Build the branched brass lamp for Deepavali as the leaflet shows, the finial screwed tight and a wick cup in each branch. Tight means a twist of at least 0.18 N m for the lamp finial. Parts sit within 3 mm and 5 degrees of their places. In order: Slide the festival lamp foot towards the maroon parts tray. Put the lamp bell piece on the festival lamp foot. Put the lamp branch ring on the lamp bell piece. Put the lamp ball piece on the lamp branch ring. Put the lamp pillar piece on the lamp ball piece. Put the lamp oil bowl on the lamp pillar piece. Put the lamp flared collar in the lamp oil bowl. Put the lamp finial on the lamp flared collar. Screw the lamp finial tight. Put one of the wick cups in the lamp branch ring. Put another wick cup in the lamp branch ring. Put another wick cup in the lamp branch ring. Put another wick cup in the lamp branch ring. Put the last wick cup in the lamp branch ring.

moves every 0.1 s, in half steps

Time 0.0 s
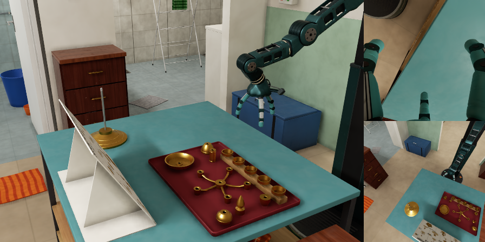C524 R571653602500600500414500449148t500416653i573542653m427542653e613570615

hold
Rt500506500i495497500m505497500
R502500500t500512500i490494500m510494500
Ri490494500m510494500
Rt500509500i491495500m509495500
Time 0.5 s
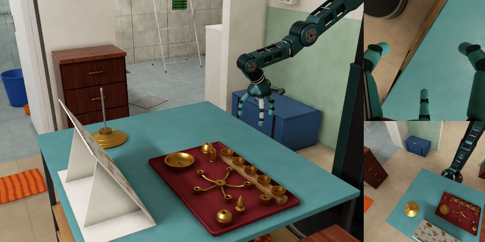C524 R571653602500600500414500449129t500427653i563536653m437536653e613571615

Rt500506500i491495500m509495500
Rt500505500i491495500m509495500
Rt500505500i491495500m509495500
Rt500507500i491495500m509495500
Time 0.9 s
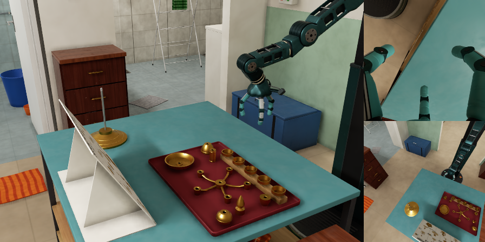C524 R571653602500600500414500449108t500434653i553530653m447530653e613571615

Rt500508500i490495500m510495500
Rt500508500i490494500m510494500
Rt500508500i490494500m510494500
Rt500508500i490494500m510494500
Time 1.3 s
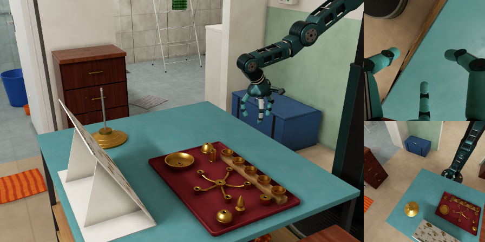C524 R571653602500600500414500449084t500444653i541524653m459524653e613571615

Rt500508500i491495500m509495500
Rt500508500i495497500m505497500
R499500494498496500500t500511500i496498500m504498500
R497498480496488501500t500508500i499499500m501499500
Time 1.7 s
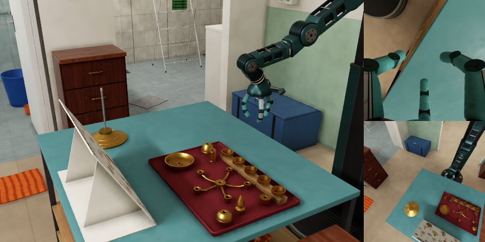C524 R571653601500600499415499447066t500455653i534520653m466520653e613571615

R496496460492476503500t500507498i489494497m511494497
R495492438487464508500t500502500i499499500m501499500
R498490417483450509500t500505499i495497499m505497499
R502484401481438509500t500502501i504502501m496502501
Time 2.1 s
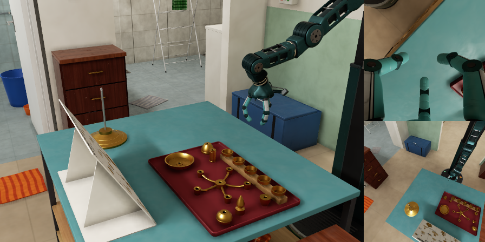C524 R570651587497599489434490425055t500461652i530517652m470517652e616571610

R510478385479426509500
R520474376479418511500
R534470370483410510500i502501500m498501500
R546466368485402510500
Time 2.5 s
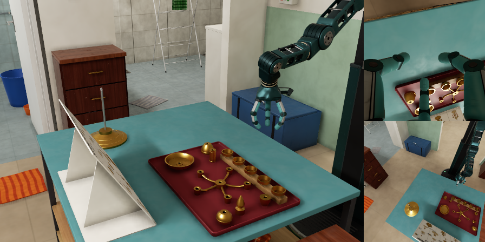C524 R575645560502597475489476404060t500461653i533519652m467519652e622571599

R558462370490396512500
R567460379494394513500
R573460390498396514500
R575460404504400514500
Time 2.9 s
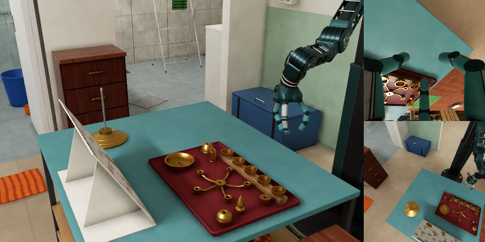C524 R589637536511597478560475424060t500461653i533519652m467519652e633571588

R573460417509404517500
R566460428509412519500
R562464440511422519500
R553466450510432517500
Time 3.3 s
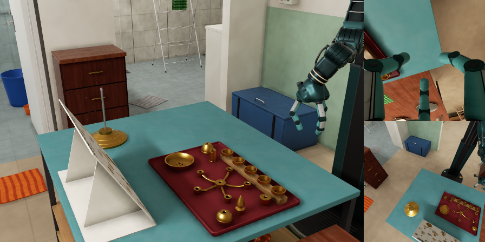C524 R603629522508599492595490471060t500462653i533519652m467519652e645572581

R543468459510442517500
R532474471510456515500
R523482480508470511500
R514488488503482506500
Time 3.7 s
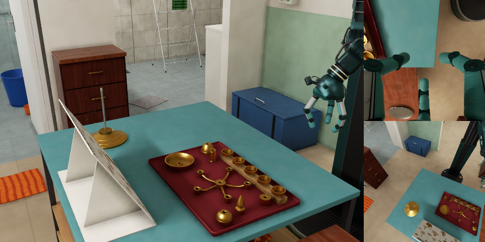C524 R609624517500600500600500500060t500462653i533519652m467519652e652572577

hold
hold
hold
R498500500500500500500
hold
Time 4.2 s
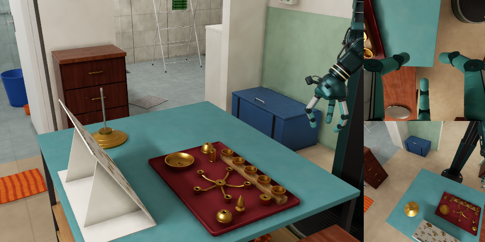C524 R609624517500600500600500501060t500462653i533519652m467519652e652573577

B497500494
B491500481
B483501466
B476501452
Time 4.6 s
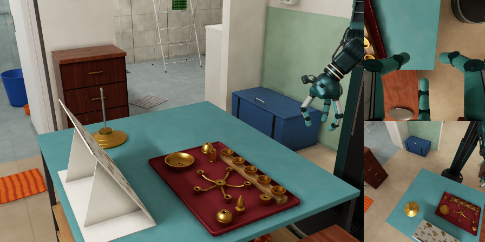C524 R605624522500600500600500497060t500462653i533519652m467519652e652573581

R501496508 B470502441
B466502432
B463502426
B461503423
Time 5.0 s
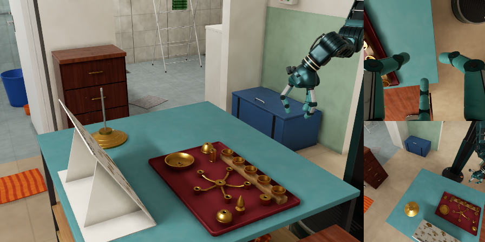C524 R595624548500600500598500478060t500462653i533519652m467519652e651573597

B461503422
R500500500 B463503426
B466502433
B470502442
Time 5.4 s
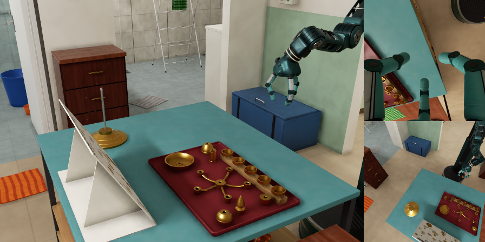C524 R589624578500600500591500458060t500462653i533519652m467519652e655573614

B476501453
R499502496 B483501466
B490500481
R497502496 B498500491
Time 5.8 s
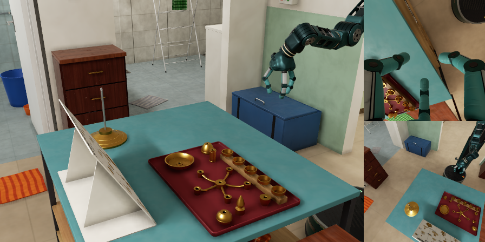C524 R590624593500600500586500448060t500462653i533519652m467519652e658573622

R497502496 B506500492
B516500483
B524500472
R492502503 B533499462
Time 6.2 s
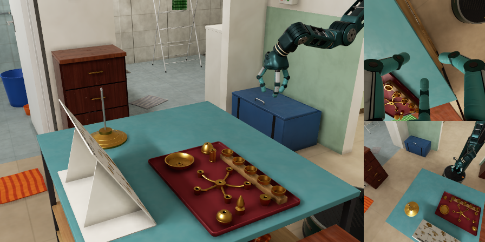C524 R582623598500600500584501445060t500462653i533519652m467519652e651573625

B540499453
R495502505 B548498445
R497502505 B554497439
B560496432
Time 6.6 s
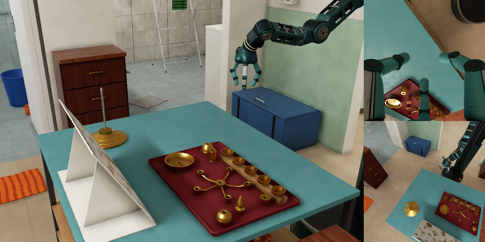C524 R555624624500600500574500433060t500462653i533519652m467519652e628573640

B564496427
B569495423
R499500504 B572495419
B574494418
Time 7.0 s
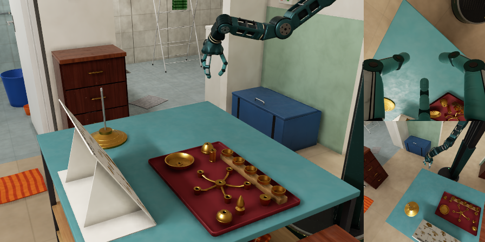C524 R524624667500600500558500419060t500462653i533519652m467519652e598573667

B574494417
B575494417
B574494419
B571494422
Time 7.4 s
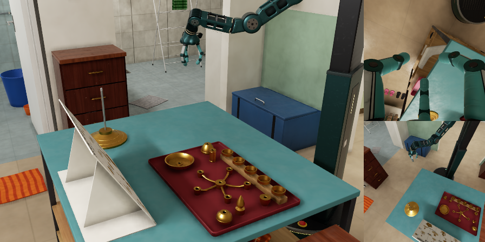C524 R500624722500600500537500407060t500462653i533519652m467519652e573573703

B567495426
B563495432
B559496436
B553496443
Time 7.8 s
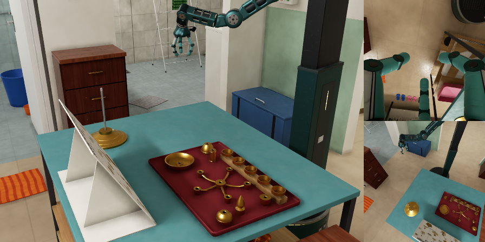C524 R491624772500600500517500401060t500462653i533519652m467519652e558573739

B545497451
B537498460
R503498493 B530498469
R503496492 B522499477
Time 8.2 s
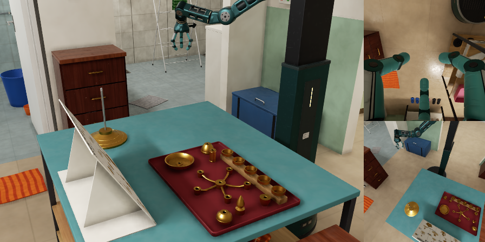C524 R491624804500600500505500400060t500462653i533519652m467519652e553573762

B513499487
R499498494 B505499496
B504499502
B508499508
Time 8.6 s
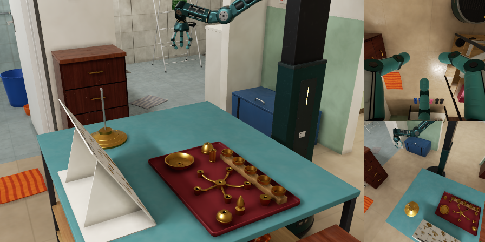C524 R490624808500600500503500400060t500462653i533519652m467519652e552573766

B515499517
B521499526
R495504507 B527500536
B533501545
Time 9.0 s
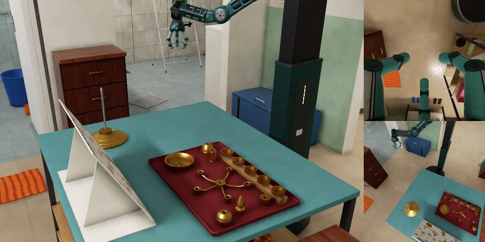C524 R482624808500600500508500400060t500462653i533519652m467519652e546573769

R498500498 B538501553
R499500496 B543502558
B548503564
R498502500 B553503570
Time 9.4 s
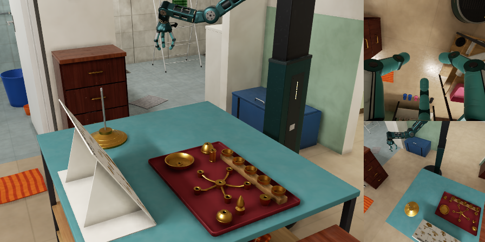C524 R462623799500600500522500403060t500462653i533519652m467519652e530573771

B557504573
R496502501 B560505578
B564506582
B567506583
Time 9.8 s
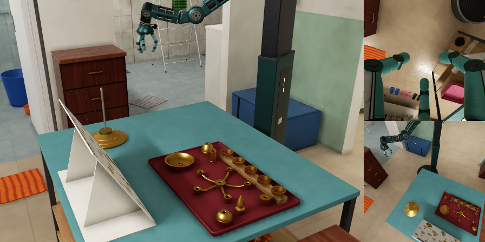C524 R435624784500600500542500409060t500462653i533519652m467519652e508573769

B570507585
R498502498 B572507587
B574507588
B575507587
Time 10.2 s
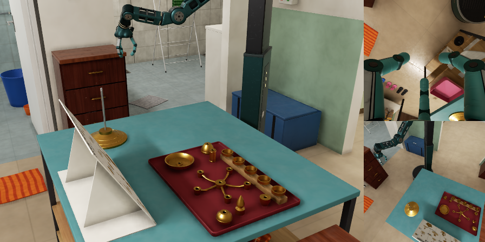C524 R408624758500600500563500422060t500462653i533519652m467519652e482572762

B575508589
B575508588
B575507585
B575507583
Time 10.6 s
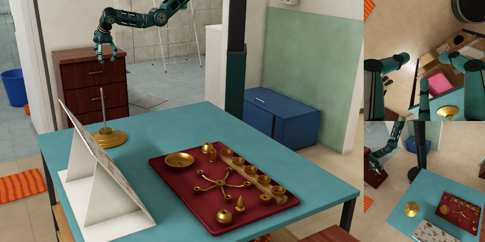C524 R387624724500600500581500441060t500462653i533519652m467519652e458572748

B573507584
B571507583
B569506579
B566506576
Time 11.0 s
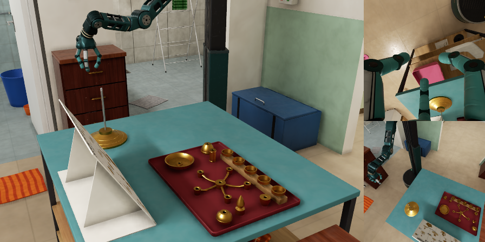C524 R375624689500600500593500463060t500462653i533519652m467519652e438572729

B563506572
B560505568
B556505561
R500498502 B552504557
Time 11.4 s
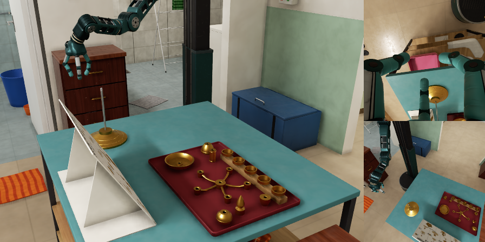C524 R373624657500600500599500483060t500462653i533519652m467519652e426572709

B547503551
B542503544
B537502539
B531502531
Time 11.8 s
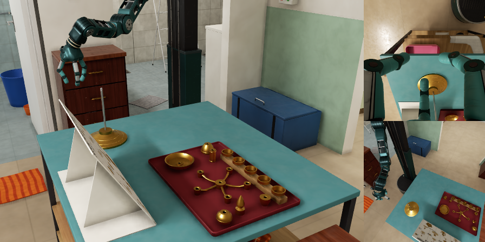C524 R376624634500600500600500499060t500462653i533519652m467519652e420572694

R500498502 B526501524
B520501518
R499498504 B514501511
B508501506
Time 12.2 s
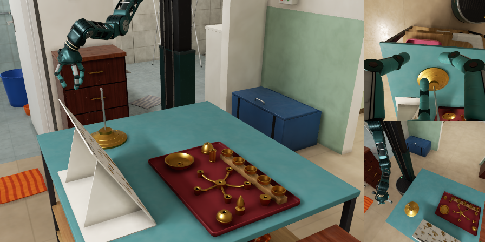C524 R377624624500600500600500505060t500462653i533519652m467519652e417572687

hold
hold
hold
hold
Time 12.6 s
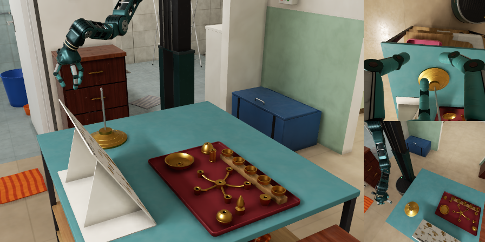C524 R376624624500600500600500505060t500462653i533519652m467519652e416573686

hold
hold
hold
hold
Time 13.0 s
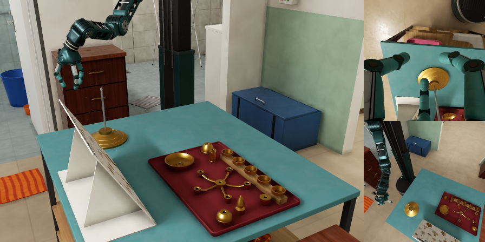C524 R376624624500600500600500505060t500462653i533519652m467519652e417573686

hold
B502500500
B512500499
B527500498
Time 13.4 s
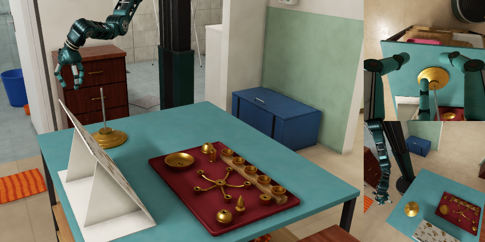C524 R377623623500600500600500506060t500462653i533519652m467519652e416573685

B542500493
B551499489
B553499489
B547498491
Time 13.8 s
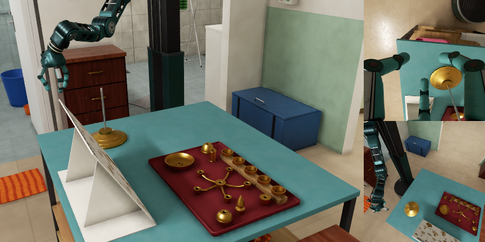C524 R360624611500600500600500506060t500462653i533519652m467519652e400573674

B535498492
B518498495
hold
hold
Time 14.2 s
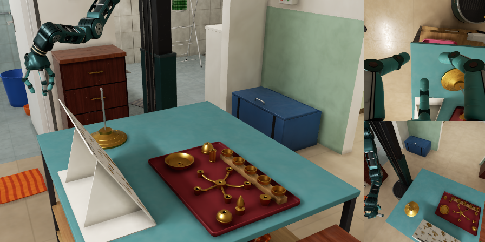C524 R350624607500600500600500505060t500462653i533519652m467519652e391573670

hold
hold
hold
hold
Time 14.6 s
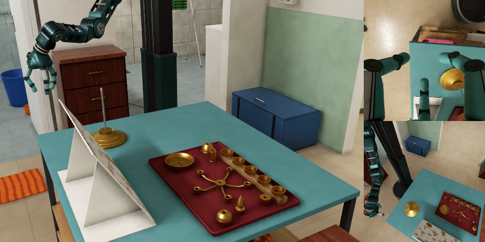C524 R351624607500600500600500505060t500462653i533519652m467519652e392573670

hold
hold
hold
hold
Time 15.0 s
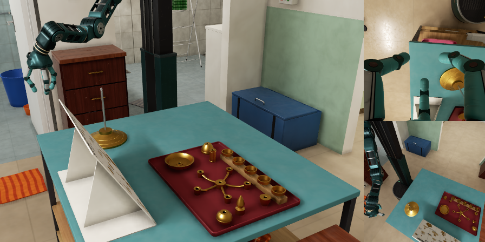C524 R351624607500600500600500505060t500462653i533519652m467519652e392573670

R515496490501488496500 B500500500
R529492480501476492500
R541488474501468490500
R543486476498468488500
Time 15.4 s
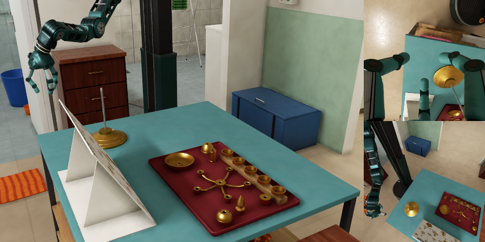C524 R356623604504600501598495519060t500462653i533519652m467519652e393572669

R545486475498468488500
R541488478498468488500
R541490476498468488500
R539488476496468488500
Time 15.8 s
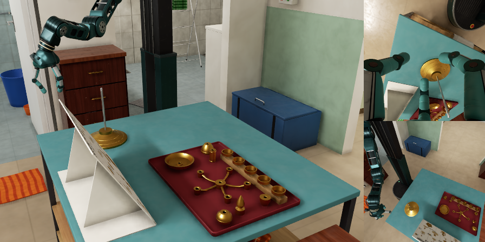C524 R365620599512599502591488541060t500462653i533519652m467519652e394571667

R541488476496468488500
R543488476496468488500
R543488476496468488500
R541488476494468487500
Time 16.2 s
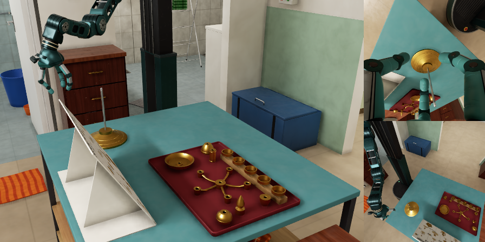C524 R374617594520598504577482561060t500462653i533519652m467519652e395568665

R541488476492468487500
R541488476494470487500
R541488476494470487500
R541486476492470487500
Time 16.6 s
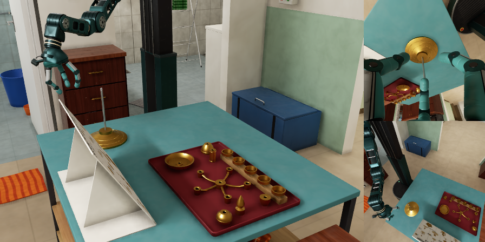C524 R383615589528596505560479577060t500462653i533519652m467519652e396564663

R541488476490470487500
R541488476490470487500
R539490476490472489500
R536490481492474489500
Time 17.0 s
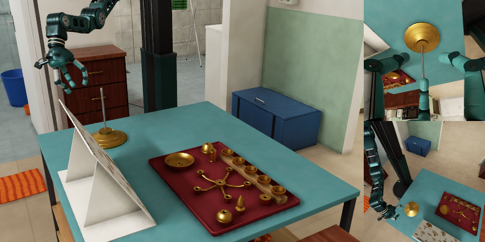C524 R392613584534594505540480589060t500462653i533519652m467519652e396560660

R520494487495484493500
R507496495
hold
hold
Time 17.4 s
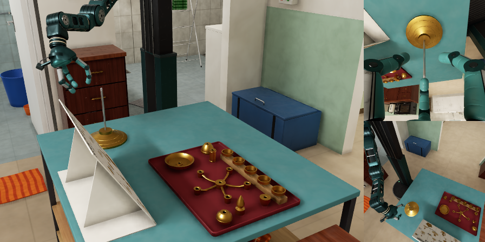C524 R395612582537593506533481592060t500462653i533519652m467519652e396558659

hold
hold
R500504500
R500512500e500514502
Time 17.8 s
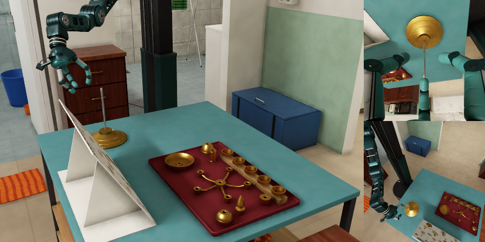C524 R395612582537593506533481592060t500462653i533519652m467519652e396558659

R500522500e500526502
R498532500e500538502
R498540500e500544500
R500552500e500550502
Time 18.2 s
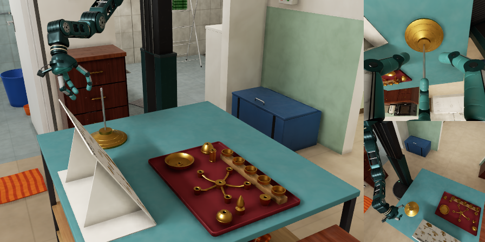C524 R394620582537593506533481592060t500462653i533519652m467519652e396565659

R500562500e500550502
R500558500e500550502
R500552500e500548502
R500546500e500548502
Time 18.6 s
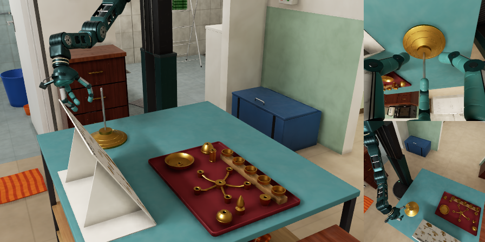C524 R394631582537593506533481592060t500462653i533519652m467519652e396575659

R500546500e500548502
R500548500e500548502
R500548500e500548502
R500546500e500548502
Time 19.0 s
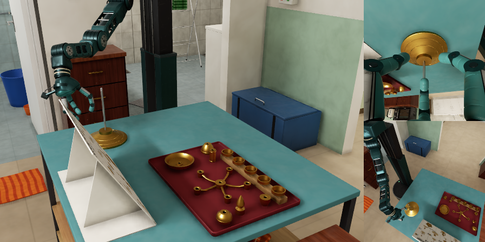C524 R395641582537593506533481592060t500462653i533519652m467519652e396585659

R500546500e500548500
R500546500e500548500
R500548500e500548502
R500546500e500548502
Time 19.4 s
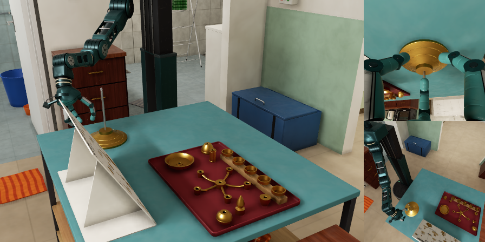C524 R395651582537593506533481592060t500462653i533519652m467519652e396595659

R500546500e500548502
R500542500e500548502
R500536500e500548500
R500524500e500532500
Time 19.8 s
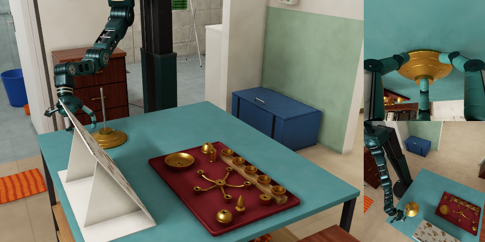C524 R395660582537593506534481592060t500462653i533519652m467519652e396605659

R500512500e500516500
Re500502502
hold
hold
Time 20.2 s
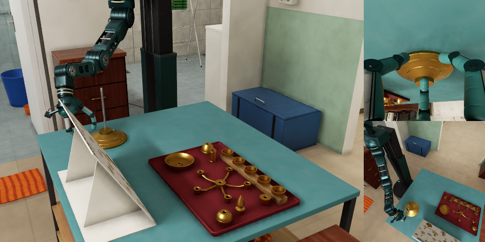C524 R395660582537593506534481592060t500462653i533519652m467519652e396606659

hold
R504518501
R508534501
R512538502
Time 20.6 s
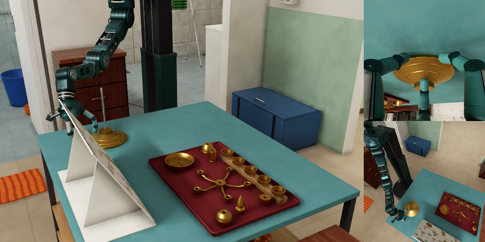C524 R396665583537593506533481592060t500462653i533519652m467519652e396607659

R514526502
R519514503
R525512504500500500500
R537514507m496502502
